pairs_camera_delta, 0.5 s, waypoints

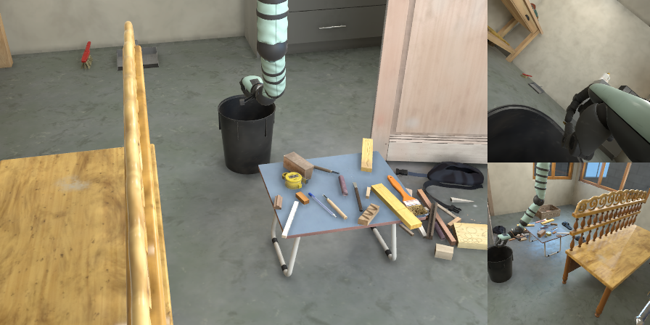R 10 -277 2258, -12 33 94, -30 -91 29, 0, tips 15 38 108, 21 52 109, 5 45 65, -12 42 57, -28 40 52. Base. Camera 1330, -2 -84 -55

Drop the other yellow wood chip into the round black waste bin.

position x=-1 y=-1 z=+1 rotation rx=+0.1 ry=+0.0 rz=+0.0 thumb thumb_x=-1 thumb_y=-2 thumb_z=+5 index index_x=+0 index_y=+5 index_z=+7 middle middle_x=+0 middle_y=+0 middle_z=+0 ring ring_x=+0 ring_y=-1 ring_z=+1 little little_x=+0 little_y=+0 little_z=+0 | base forward=+0 left=+0 turn_left=+0.0
